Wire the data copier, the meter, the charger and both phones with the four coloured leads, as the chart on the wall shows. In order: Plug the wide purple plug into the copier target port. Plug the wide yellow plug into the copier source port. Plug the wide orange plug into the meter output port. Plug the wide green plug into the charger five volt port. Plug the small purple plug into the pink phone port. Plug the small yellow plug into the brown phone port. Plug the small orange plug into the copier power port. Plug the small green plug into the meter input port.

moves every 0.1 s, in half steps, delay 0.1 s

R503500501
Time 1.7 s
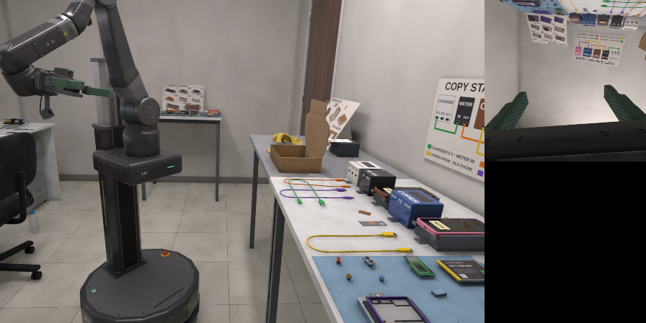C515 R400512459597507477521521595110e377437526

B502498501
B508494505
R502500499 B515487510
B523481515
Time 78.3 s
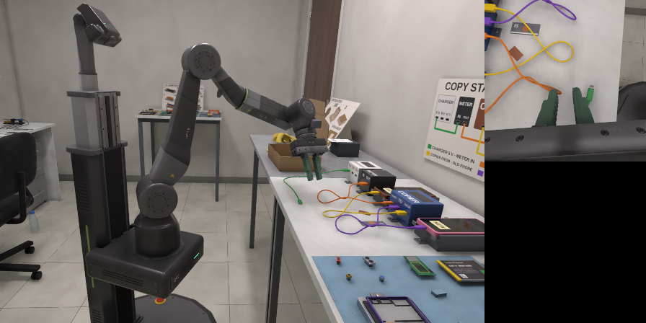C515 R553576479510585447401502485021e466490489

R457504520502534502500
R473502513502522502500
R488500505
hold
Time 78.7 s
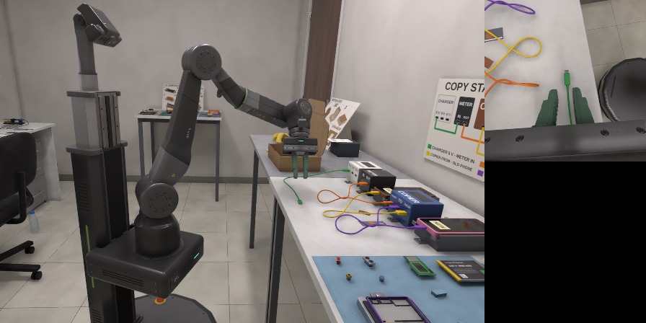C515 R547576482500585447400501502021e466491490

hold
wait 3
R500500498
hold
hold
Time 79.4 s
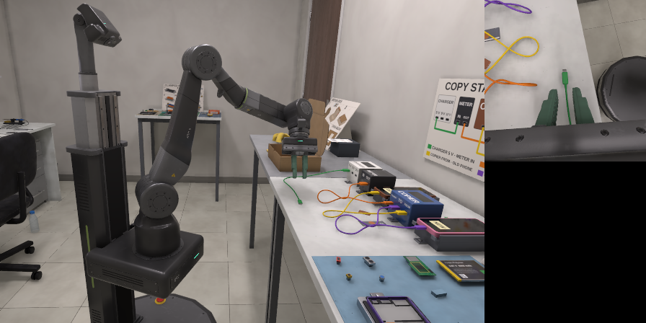C515 R548577482500585447400500502021e467491490

hold
R498516488
R499532478
R499544470
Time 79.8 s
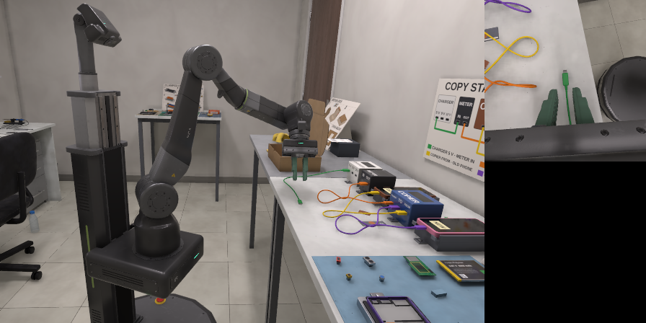C515 R548580480500585447400500502021e468491490

R499548466
R499546470
R499538476
R499526482
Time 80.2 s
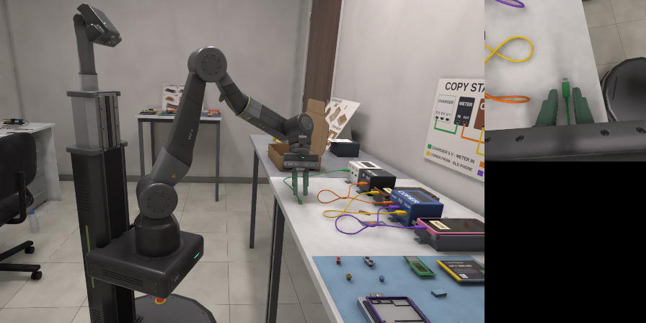C515 R548591473499585447400500502021e472492489

R499518486
R496510492
hold
hold
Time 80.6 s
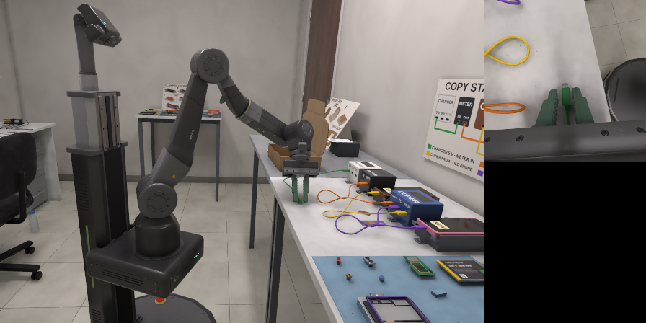C515 R548593472500585447400501502021e473493489

R498498498502500500480
hold
R500498500500500500500
hold
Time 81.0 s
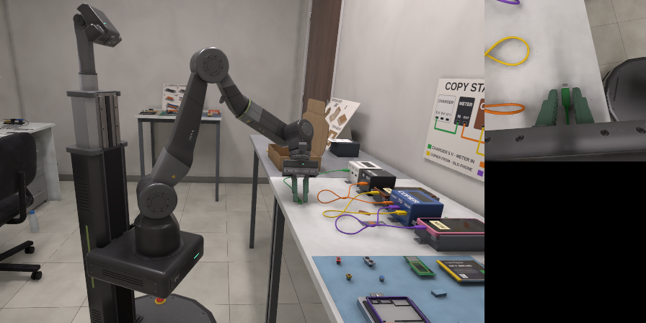C515 R548593472499585448400500502021e472493489

R498500500
hold
hold
hold
R498472498
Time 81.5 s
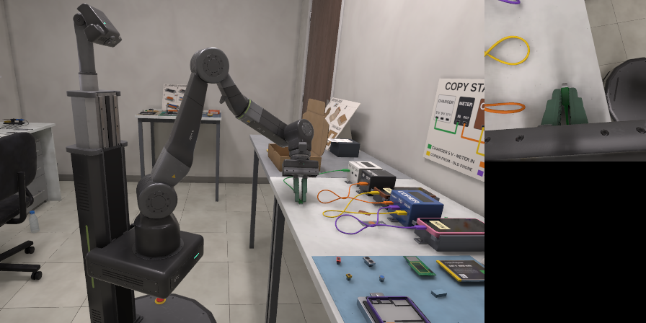C515 R548593472500585448400500502011e472493489

R500444498
R506424502500494500500
R514422509500484500500
R533442519500468500500
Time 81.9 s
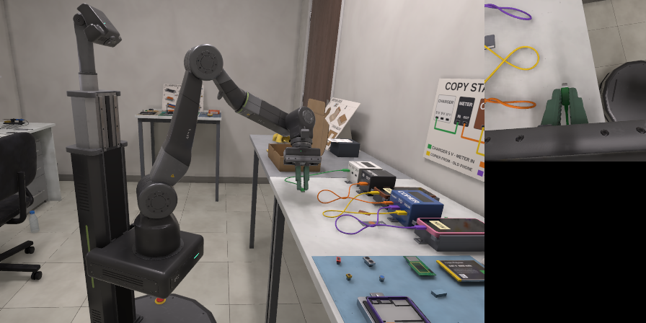C515 R549578473503585448400500496011e466490487

R551468528500454500500
R559486534498446500500
R559494536500444498500
R561500537500444498500
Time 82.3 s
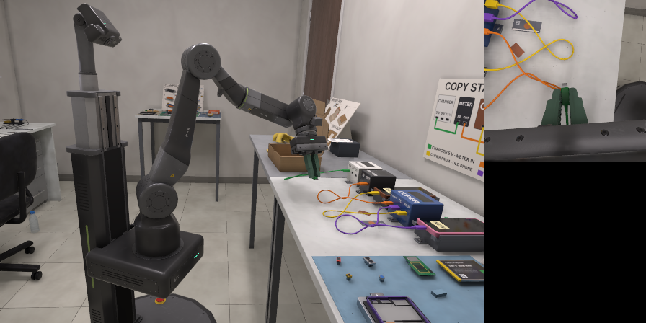C515 R563574481524585454411500454011e466490488

R561500535500444500500
R559500536500442500500
R556498538502442498500
R556498538502444498500
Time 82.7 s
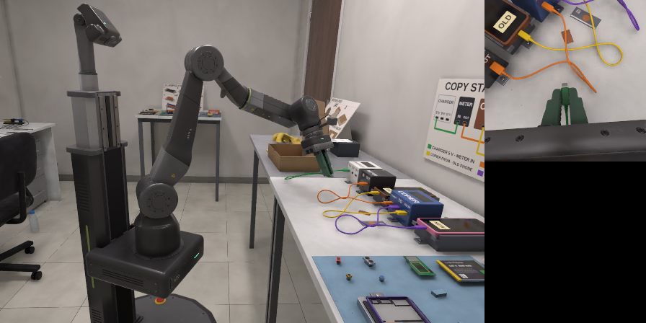C515 R577574489541585468439500421011e469491489

R556500538500444500500
R556500540500444500500
R554498540502444498500
R552498538502444498500
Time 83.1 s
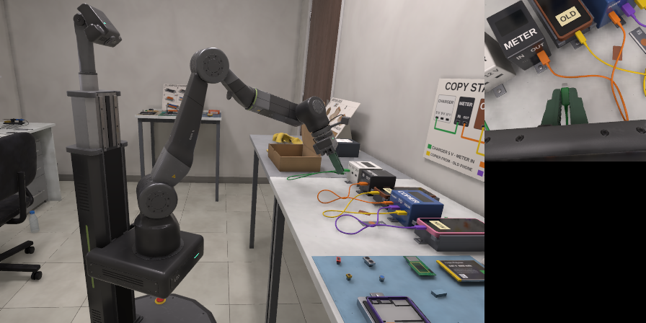C515 R588574497550585485472500404011e474493489

R552502538500446500500
R547516532500456500500
R539532522500470500500
R530538511500484498500
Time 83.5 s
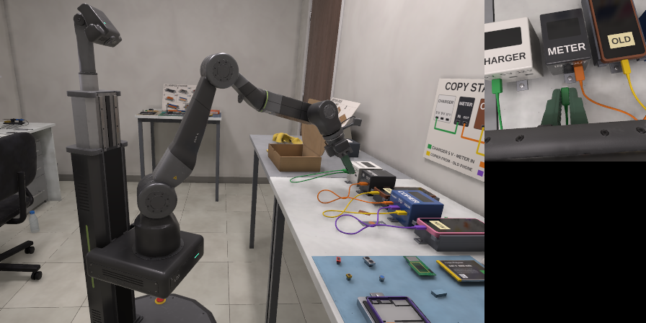C515 R599578504552585502504500400011e482497490

R520536505500494498500
R508522500
hold
hold
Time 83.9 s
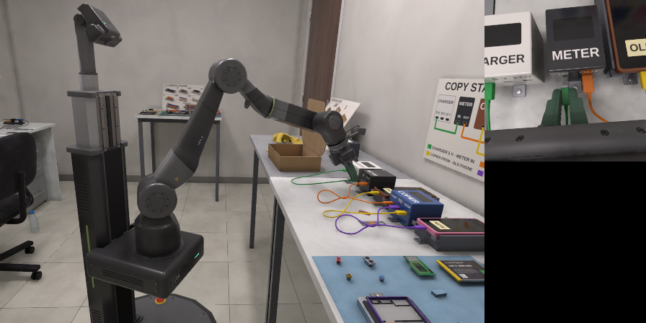C515 R602584505553585503507500400011e486499491

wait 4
R496496500
hold
hold
hold
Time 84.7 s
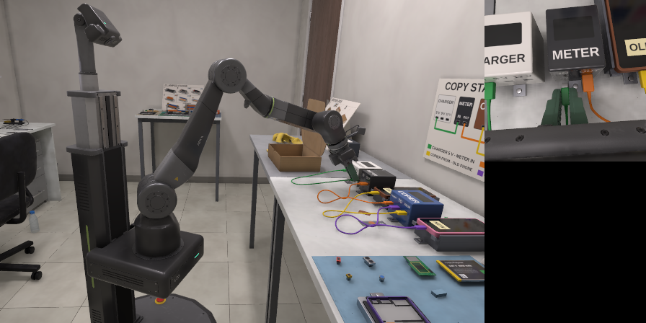C515 R602583505553585503507500400011e486499491

R502498498500500502500
R506498498500500506500
R508498500500500506500
R510496500500500504500
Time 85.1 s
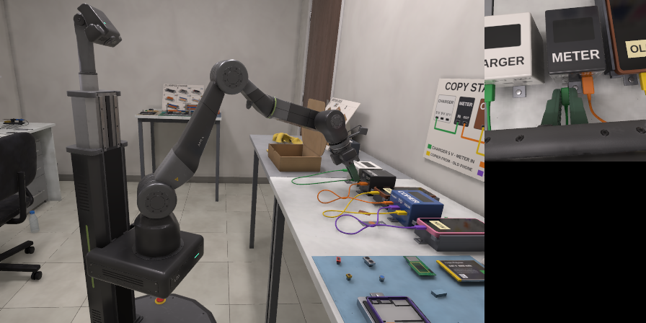C515 R603583505549587503507500400011e488501492

R512498498
R514502499
R516502499
R520504501
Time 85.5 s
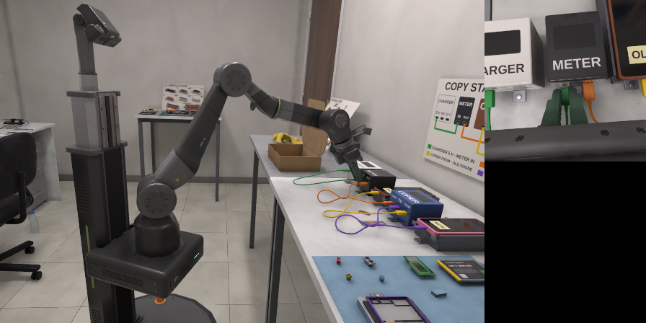C515 R605583505548588503507500400011e490502492

R518504501
hold
R502500500
R492496498
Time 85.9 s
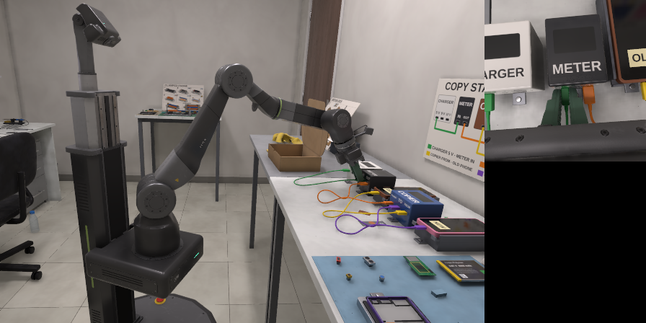C515 R606583505548588503507500400011e491503492

R490496498
hold
hold
R492496498500500502510
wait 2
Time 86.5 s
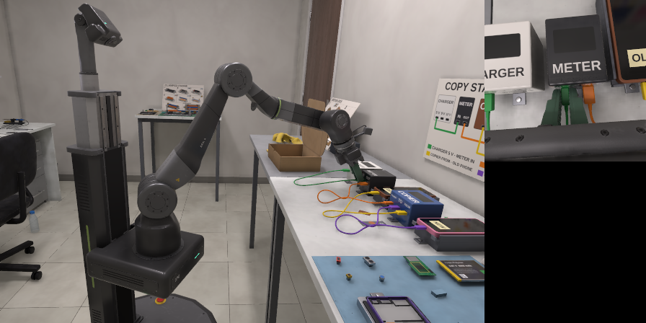C515 R606583505549587503507500400011e490502492

hold
hold
hold
R492484500
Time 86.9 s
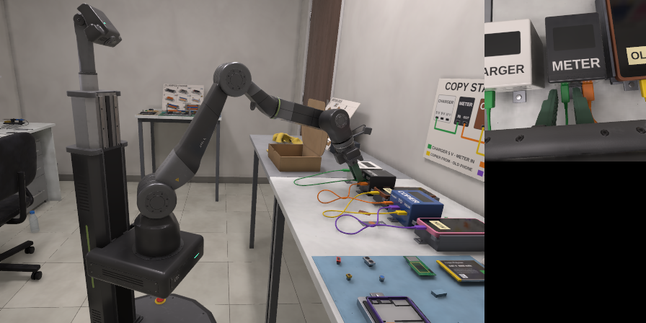C515 R605583505549587503507500400021e490502492

R480458497
R462436488500500498512
R445428478
R431428465500500500532
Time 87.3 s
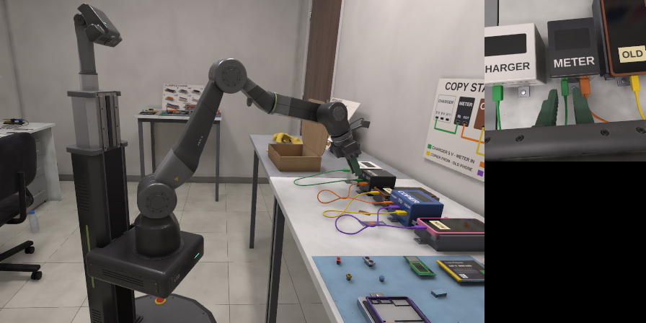C515 R598572503549587503507500400021e480496489

R424436455
R422442449500500500529
R422446449
R432452455500500502509
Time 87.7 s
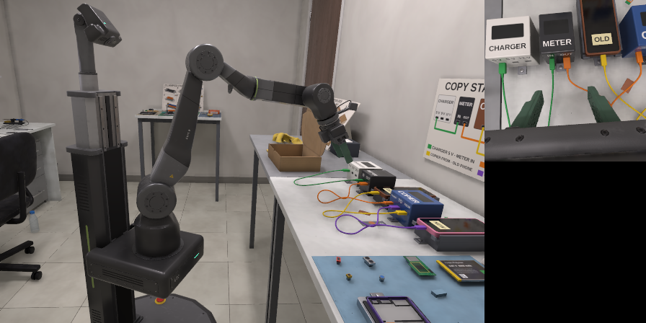C515 R583560494550587503507500400071e462488482

R447462466
R469476479
R486490491500500500500
hold
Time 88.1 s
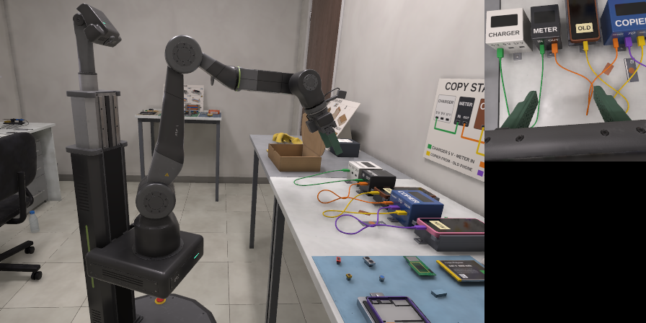C515 R573553488549587504507500400080e454486479

hold
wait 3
R500500498
hold
hold
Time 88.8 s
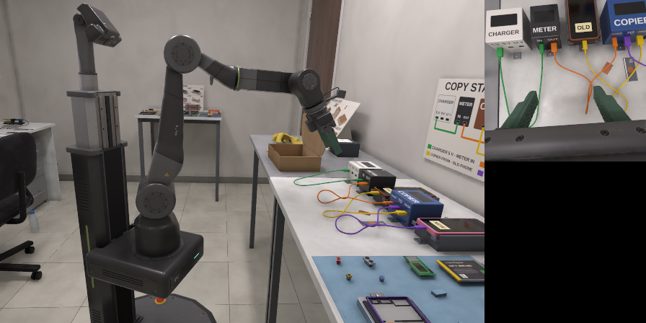C515 R574553488549587503507500400080e454486479

R498498500
hold
hold
hold
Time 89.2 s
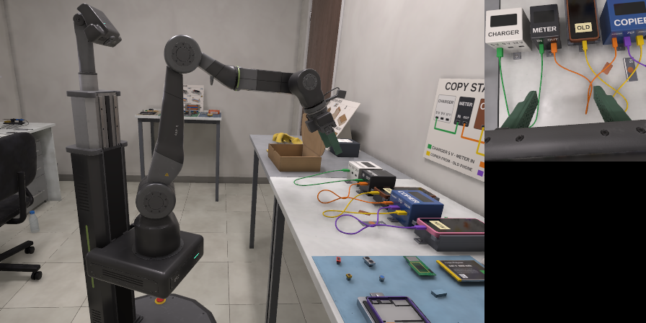C515 R574553488549587503507500400080e454486479

hold
hold
hold
hold
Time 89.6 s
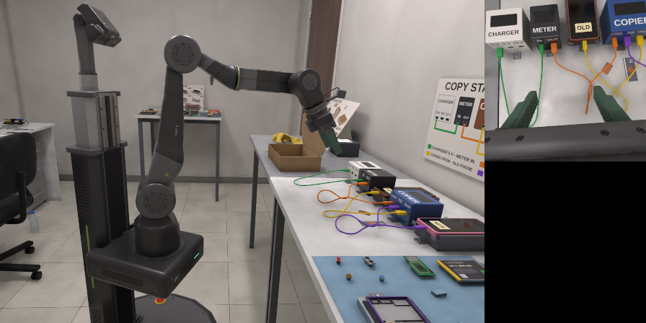C515 R574553488549587503507500400080e454486479

done
